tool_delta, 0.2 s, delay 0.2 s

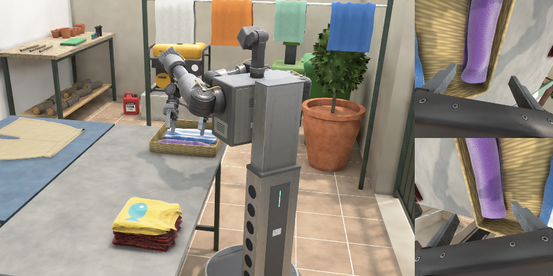R -21 811 2145, -13 81 -57, 9 59 80, 100. L -182 813 2170, -6 81 -59, -16 -59 -79, 100. Base. Camera 923, 1 37 93, 100 -1 0

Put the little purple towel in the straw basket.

R500474450483500500507 L504525449518500500506 B500500500
